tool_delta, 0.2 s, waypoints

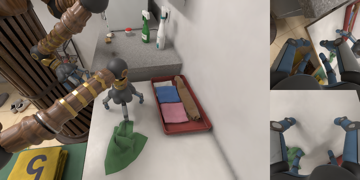R -88 568 415, -3 99 14, 98 0 18, 170, tips 0 -95 179, 95 0 179, 0 95 179, -94 0 179. L -329 534 535, 65 74 -17, 69 -48 55, 53, tips 0 36 179, 36 0 179, 0 -37 179, -36 0 179. Base. Camera 1419, -4 74 68, 100 5 0

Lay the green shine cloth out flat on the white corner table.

R514507504500502500501i500500500m500500500r502501501 L500500500500500500499t500500500i500500500m500500500r500500500 B500500500
